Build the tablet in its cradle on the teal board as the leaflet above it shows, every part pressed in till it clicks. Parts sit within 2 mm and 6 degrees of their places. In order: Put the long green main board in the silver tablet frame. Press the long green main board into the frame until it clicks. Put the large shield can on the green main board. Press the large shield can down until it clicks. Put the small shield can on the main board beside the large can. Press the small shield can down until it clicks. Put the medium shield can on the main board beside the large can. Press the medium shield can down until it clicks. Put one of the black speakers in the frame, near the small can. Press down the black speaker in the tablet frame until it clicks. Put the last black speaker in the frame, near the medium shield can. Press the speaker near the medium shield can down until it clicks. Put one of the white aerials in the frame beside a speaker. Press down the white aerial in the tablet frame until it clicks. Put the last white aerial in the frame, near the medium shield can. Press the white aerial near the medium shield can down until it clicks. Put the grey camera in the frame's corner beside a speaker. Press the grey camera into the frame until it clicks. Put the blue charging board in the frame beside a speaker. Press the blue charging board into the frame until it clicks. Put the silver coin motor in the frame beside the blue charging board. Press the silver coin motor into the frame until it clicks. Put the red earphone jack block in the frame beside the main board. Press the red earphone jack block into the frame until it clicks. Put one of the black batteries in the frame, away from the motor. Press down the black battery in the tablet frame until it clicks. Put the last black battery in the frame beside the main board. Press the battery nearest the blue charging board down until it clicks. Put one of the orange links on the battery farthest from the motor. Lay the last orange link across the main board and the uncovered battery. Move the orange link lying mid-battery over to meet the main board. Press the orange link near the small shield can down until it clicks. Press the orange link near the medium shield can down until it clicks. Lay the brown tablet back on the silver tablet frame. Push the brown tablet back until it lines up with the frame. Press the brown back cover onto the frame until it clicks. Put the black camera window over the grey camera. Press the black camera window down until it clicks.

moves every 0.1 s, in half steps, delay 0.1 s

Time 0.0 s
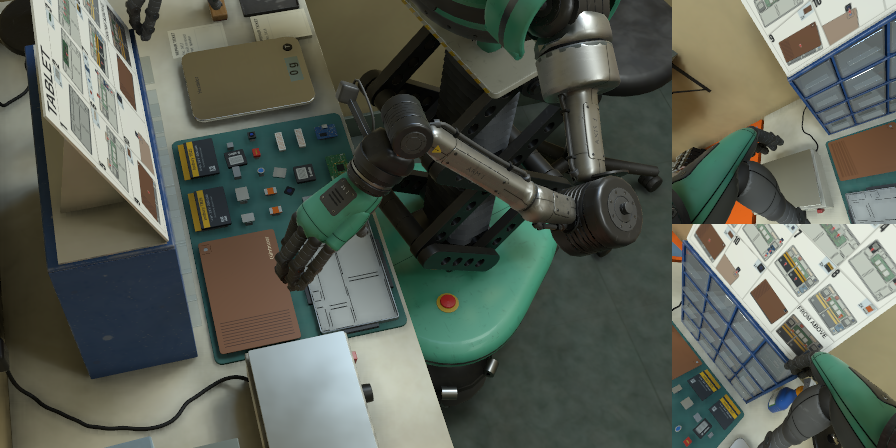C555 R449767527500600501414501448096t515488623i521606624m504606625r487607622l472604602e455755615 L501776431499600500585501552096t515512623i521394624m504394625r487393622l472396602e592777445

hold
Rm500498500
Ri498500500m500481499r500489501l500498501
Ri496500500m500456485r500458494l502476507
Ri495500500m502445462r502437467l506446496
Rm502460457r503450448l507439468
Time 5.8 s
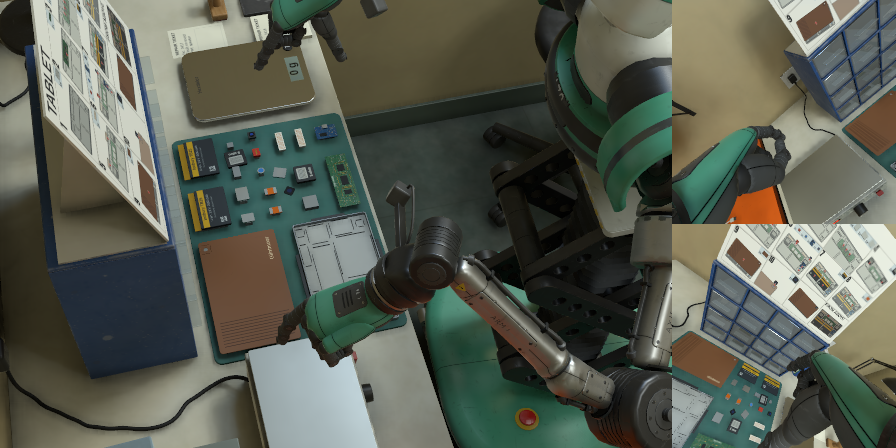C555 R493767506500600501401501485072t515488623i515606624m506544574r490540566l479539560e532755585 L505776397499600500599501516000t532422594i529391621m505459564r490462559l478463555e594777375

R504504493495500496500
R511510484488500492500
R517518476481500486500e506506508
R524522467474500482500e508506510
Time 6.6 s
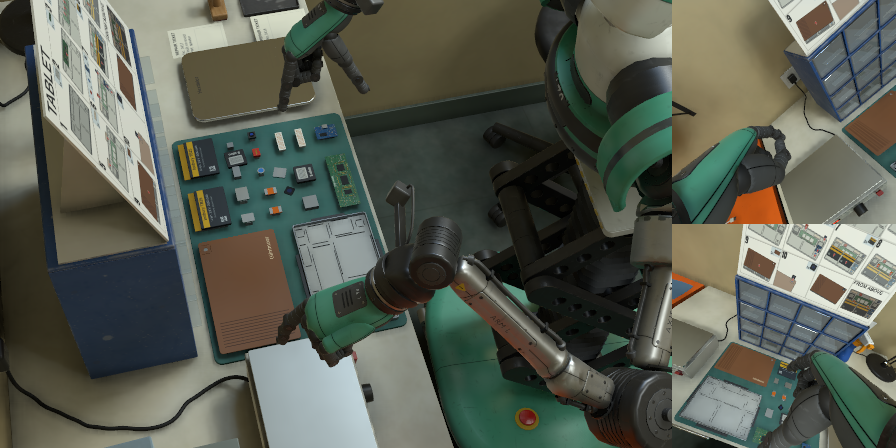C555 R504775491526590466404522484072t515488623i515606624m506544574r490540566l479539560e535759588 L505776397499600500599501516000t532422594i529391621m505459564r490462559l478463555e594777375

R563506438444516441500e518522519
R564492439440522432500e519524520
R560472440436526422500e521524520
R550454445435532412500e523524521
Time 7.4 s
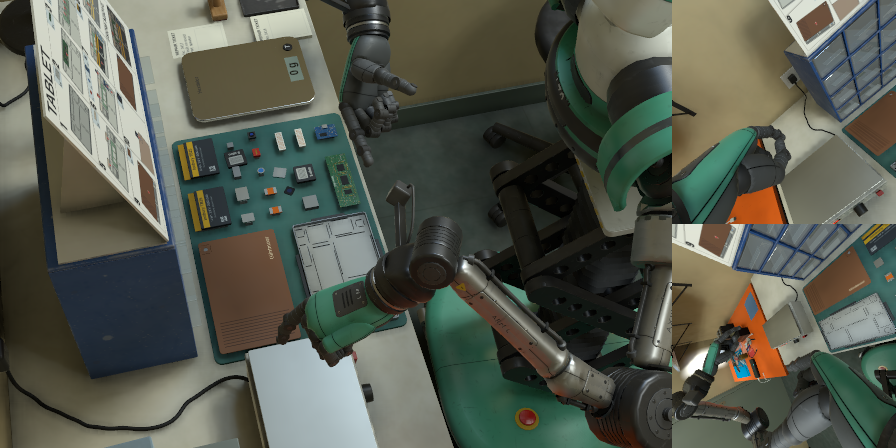C555 R520752467527463411482589458072t515488623i515606624m506544574r490540566l479539560e543768596 L505776397499600500599501516000t532422594i529391621m505459564r490462559l478463555e594777375

R434444515442544366500e526520520
R413470530443544360500e528520518
R399500545444544358500
R392534560446546359500
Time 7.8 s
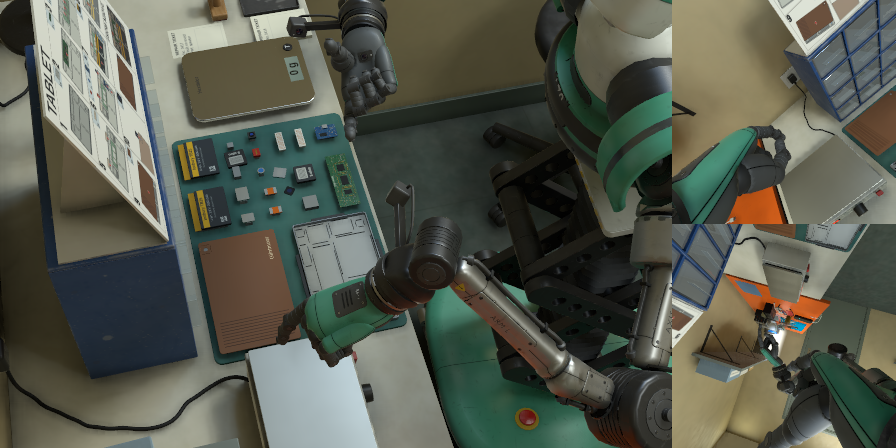C555 R498747475445445437539549422072t515488623i515606624m506544574r490540566l479539560e549772600 L505776397499600500599501516000t532422594i529391621m505459564r490462559l478463555e594777375

R395572571446548359500
R408602578446552363500
R430626582447554367500e527514516
R454638583450558374500e523508515
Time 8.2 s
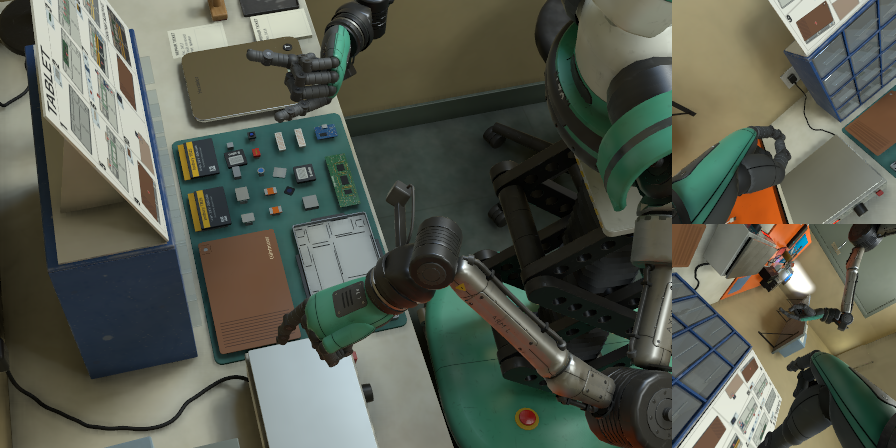C555 R479772493403511479518479404072t515488623i515606624m506544574r490540566l479539560e555775603 L505776397499600500599501516000t532422594i529391621m505459564r490462559l478463555e594777375

R478636581453560383500e518506511
R498624574456560395500e513508506
R514606562459560406500e506508500
R524584550463560417500e501508496
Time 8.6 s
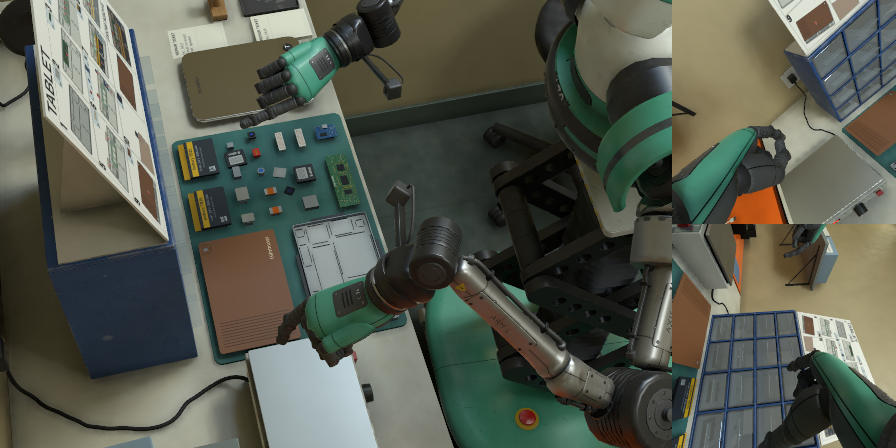C555 R480800509432574502454460421072t515488623i515606624m506544574r490540566l479539560e558776605 L505776397499600500599501516000t532422594i529391621m505459564r490462559l478463555e594777375

R533566540466558426500e498510493
R537554531472552436500e496512491
R539542525478546444500e496510491
R540536521485542450500e496508493
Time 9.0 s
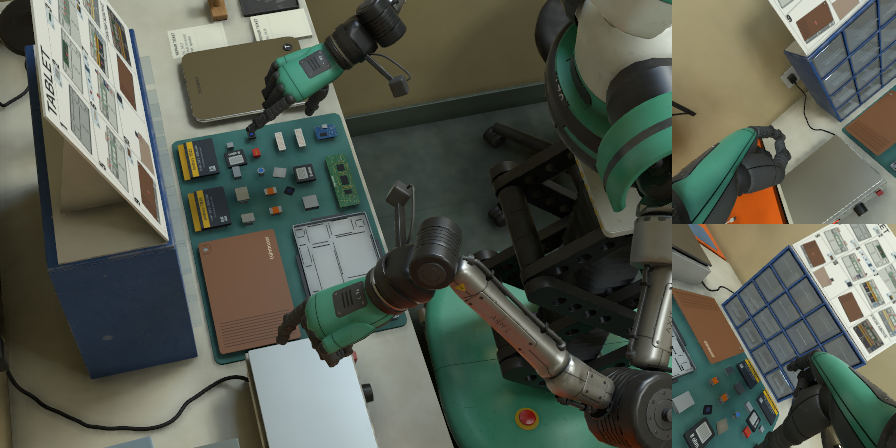C555 R488811515468595503418475449072t515488623i515606624m506544574r490540566l479539560e558778604 L505776397499600500599501516000t532422594i529391621m505459564r490462559l478463555e594777375

R539528517489536458500
R534520513491530466500
R528514512495524474500
R521510508497518481500
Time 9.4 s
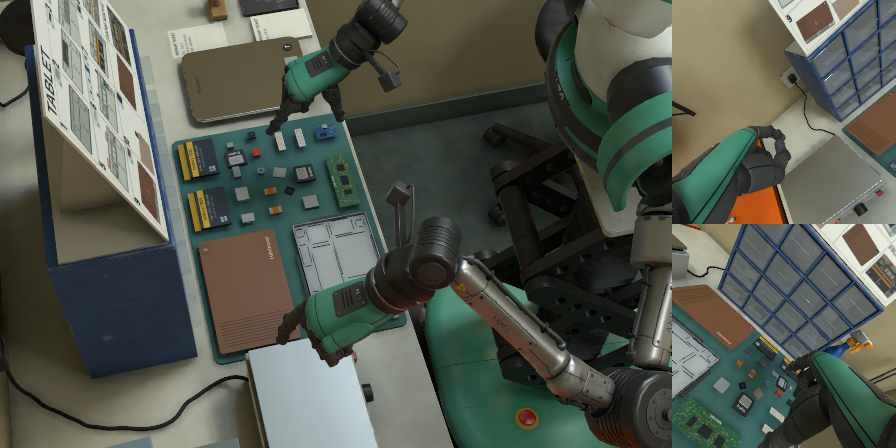C555 R496816518495600501404495471072t515488623i515606624m506544574r490540566l479539560e558780603 L505776397499600500599501516000t532422594i529391621m505459564r490462559l478463555e594777375

R513506504499510487500
R508502502500504494500
R502500501
hold
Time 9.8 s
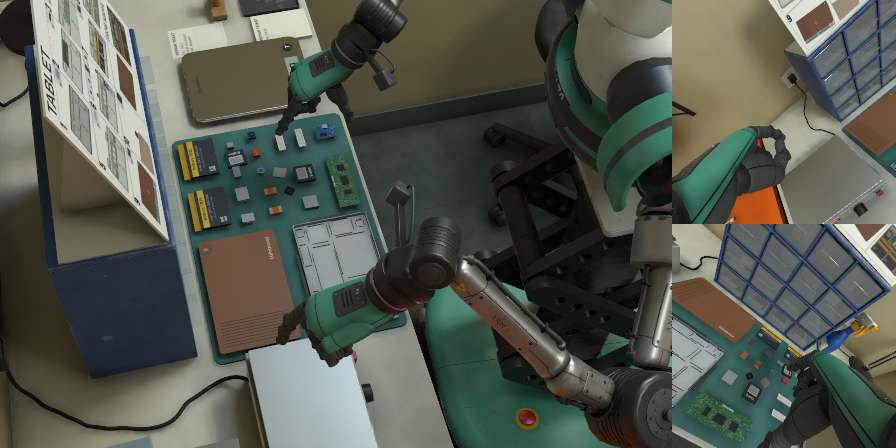C555 R498817519501600500403501476072t515488623i515606624m506544574r490540566l479539560e557780602 L505776397499600500599501516000t532422594i529391621m505459564r490462559l478463555e594777375

hold
R502500501 L503502503
R509504496t500506502i500495502 L515520523501506498500
R518510495t500511502i500489502 L526542542501512496500
R525516492t500511501i500489501 L536556558501516496500
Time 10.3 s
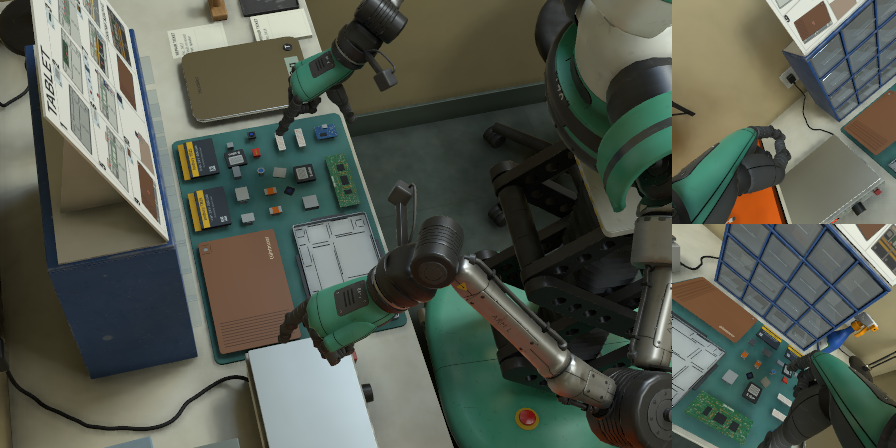C555 R500818518501600500403500476068t515491624i515603625m506544574r490540566l479539560e558781602 L507779400500600500599500513000t532422594i529391621m505459564r490462559l478463555e596779375

R525518490t500510499i500488497 L540562565499516496500
R525518490t500508495i500490491 L540564567500514494500
R525520492t500510490i500488484 L540566567502514494500
R525520492t501512484i501489486 L538568566502514494500
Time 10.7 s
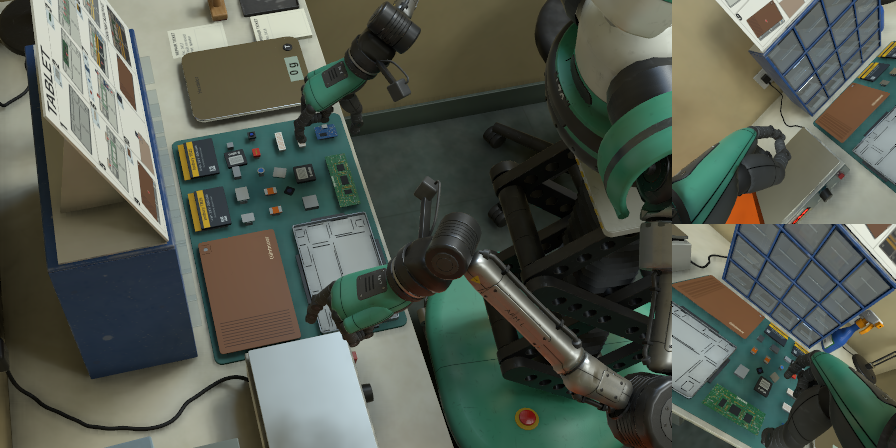C555 R506822516500600500403500476041t515507620i516583616m506544574r490540566l479539560e560782602 L516795415504600500600496500000t532422594i529391621m505459564r490462559l478463555e604784377

R524520490t501510486i501490491 L540568565500516494500
R523522492t500509492i500497497 L538568564499516496500
R523524492t499503497i500497499 L536570564501514496500
R521526493t500504499 L536572564501514496500
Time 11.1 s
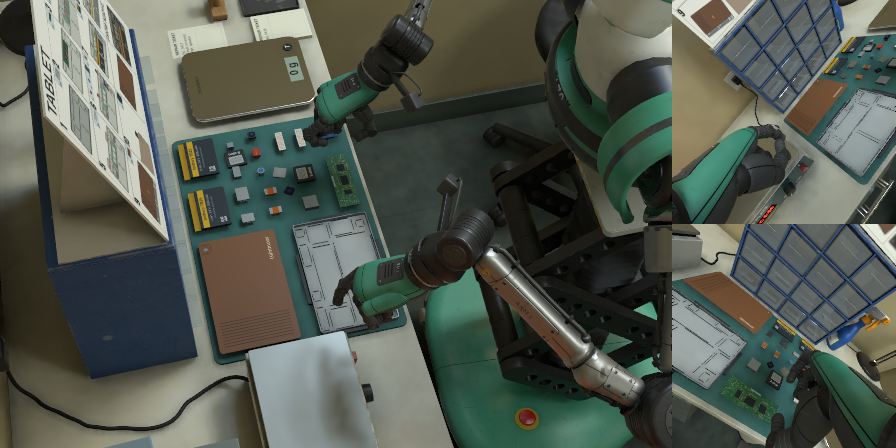C555 R510826514501600500403501476026t516518607i516575608m506544574r490540566l479539560e562785602 L523808427507600499599493491000t532422594i529391621m505459564r490462559l478463555e609789379

R519526493t500505499i501494499m500500499r500500499l500500499 L534572563500516494500
R518528495t500501500i500499500m500500501r499500500 L534574559499516496500
R514528494t501503499i501496499m500500499r500500499e504506499 L529576554499514496500
R512530495t501499500i500502500m500500501r500500501 L521570537499514496500
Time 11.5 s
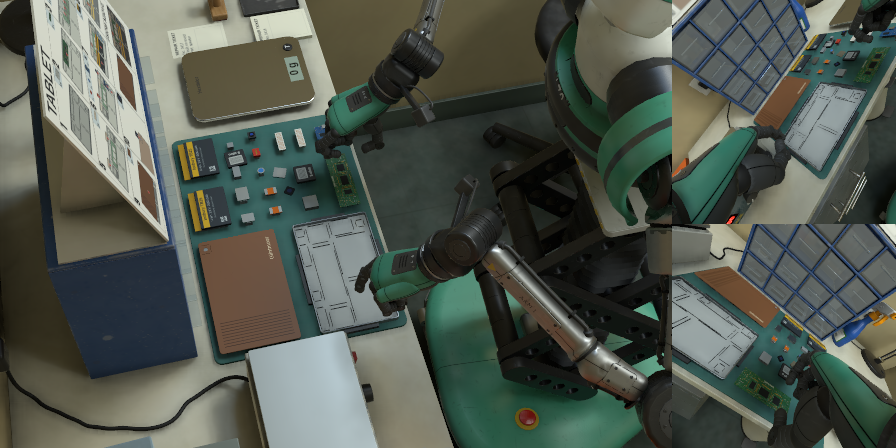C555 R514833513501600500403501475021t516522606i517571607m506544574r490540566l479539559e563787601 L532826442511599497597488479000t532422594i529391621m505459564r490462559l478463555e612794383

R509530496 L511556522501514496500
R506526500i499503501l500500501 L506530508501510498500
R502518501 L501510502
R500510500 L500500500
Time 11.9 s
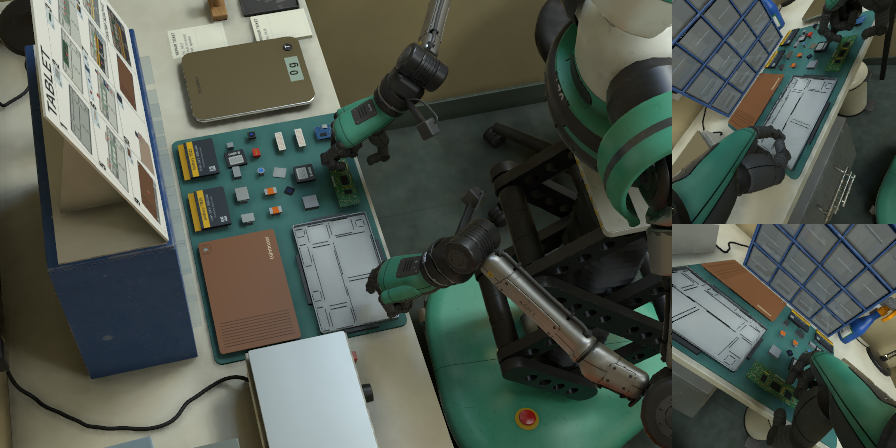C555 R516838512501600500403501475022t517521606i517573607m506544575r490540567l479539560e564788601 L533833444513599496595486472000t532422594i529391621m505459564r490462559l478463555e614795384

Rr500500499
hold
hold
R507516498499500502500 L500514500
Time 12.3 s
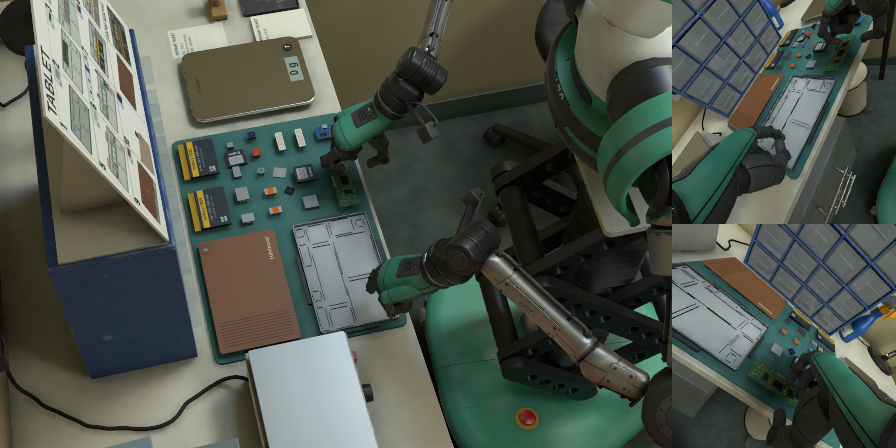C555 R516839512500600500403500476022t517521606i517573608m506544575r490540566l478539560e564788601 L533834444513599496595487472000t532422594i529391621m505459564r490462559l478463555e614795384

R514530495 L500530500
R512530495 L502532501
R503518497 L500524500
R501510498 L500512500
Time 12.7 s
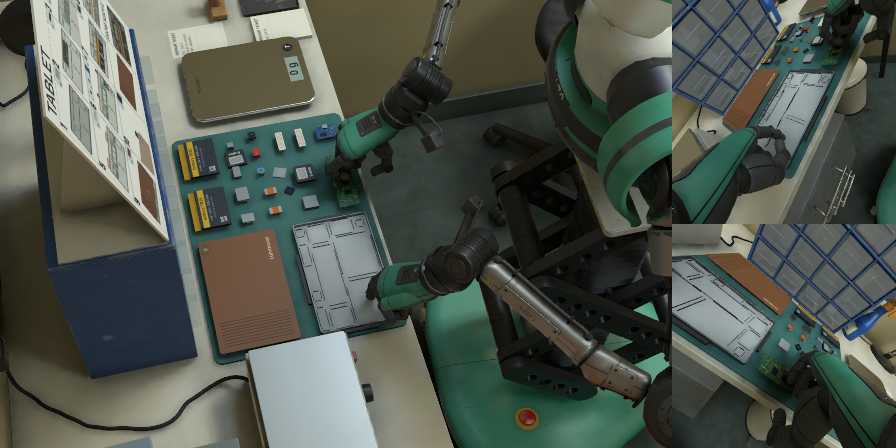C555 R517844511499600499403499476022t517521606i517572606m506544575r490540566l478539560e566790600 L533839444513599496595486472000t532422594i529391621m505459564r490462559l478463555e615796385

hold
hold
Ri500501502
R502504501t499499500i499503502 L500498500
R502492501i499503503 L500482500
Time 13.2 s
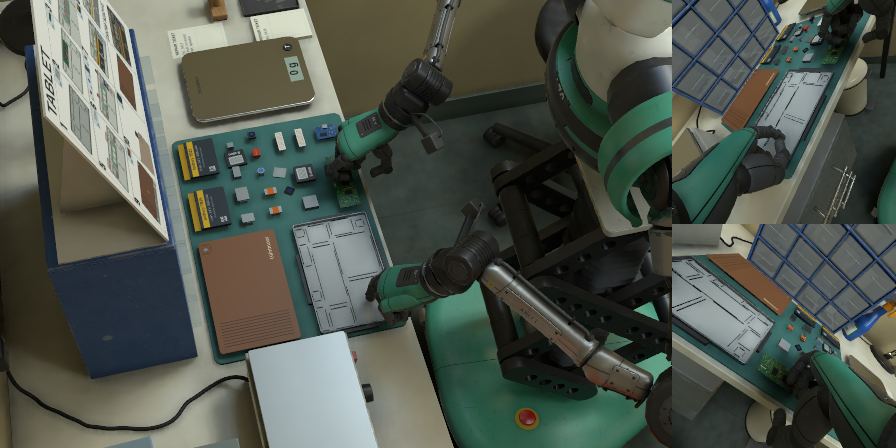C555 R517844511499600499403499476022t517521606i517572606m506544575r490540566l478539560e566791600 L533839444512599496595487472000t532422594i529390621m505459564r490462559l478463555e616796385

R498478499i499503503 L500464494i500499500
R483468495 L505458468501500498500
R471472492i500500499 L513464439
R469488492i500499499 L519474416i500501500
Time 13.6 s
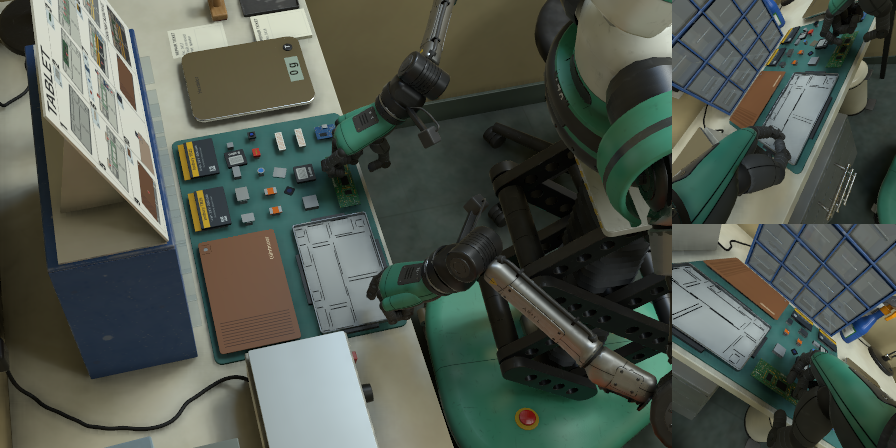C555 R513839510500600500403500475024t516520606i516574608m506544575r490540566l478539560e564790599 L535831436513599496595486472000t532422594i529389621m505459564r490462559l478463555e617789380

R475504493 L520482404500498500500e551398452
R485506496 L516486417
L513490439
L505494466
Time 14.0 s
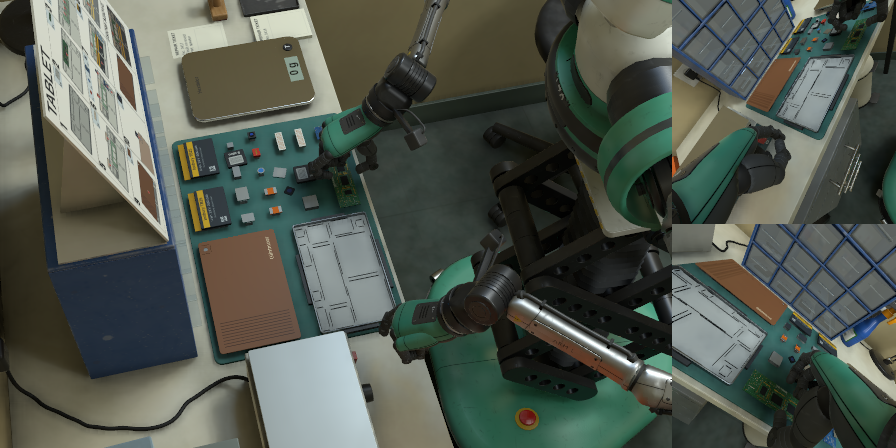C555 R511839510500600500403500475024t516520606i516574608m506544575r490540566l478539560e562791597 L538829420513599497595487472000t532422594i529390621m505459564r490462559l478463555e627772372

hold
L501500498
hold
hold
R501514498
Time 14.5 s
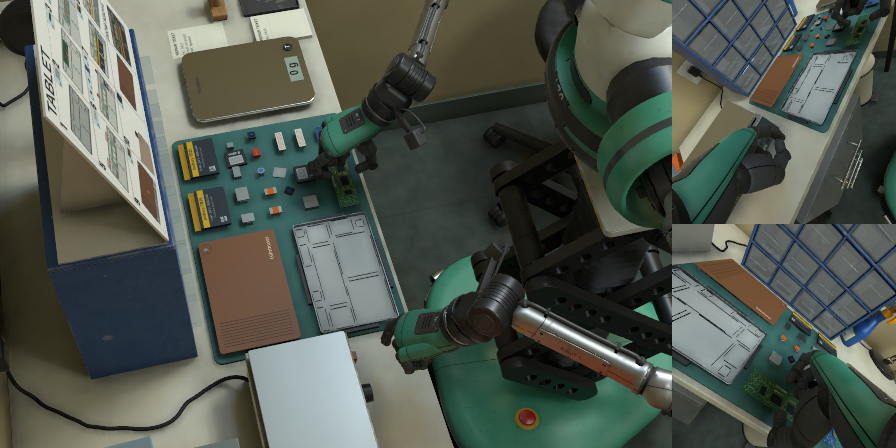C555 R511840510500600500403500476024t516520606i516574608m506544575r490540566l478539560e562791597 L538829420513599497595486473000t532422594i529390621m505459564r490462559l478463555e628771372

R499526498
R499524498
R500514500
hold
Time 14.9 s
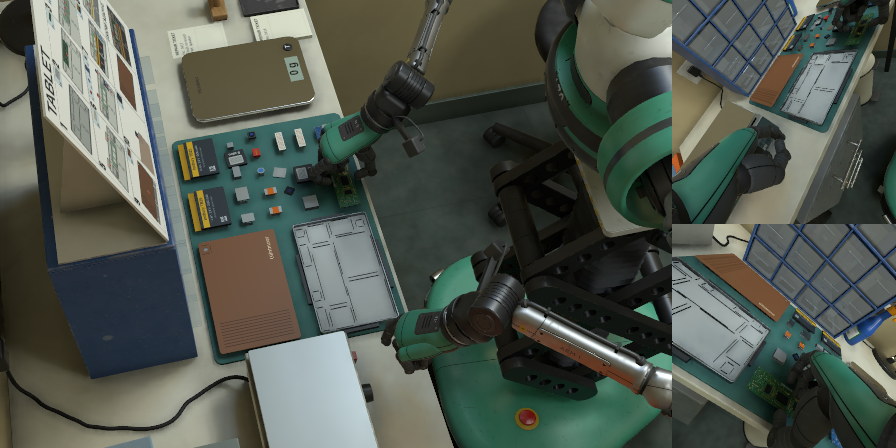C555 R510844509500600500403500475024t516520606i516574608m506544575r490540566l478539560e563792597 L538829420513599496595486473000t532422594i529390621m505459564r490462559l478463555e628771372

R502502501
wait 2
Rt500501500i500497499
Rt501504500i501495499
Ri501495500
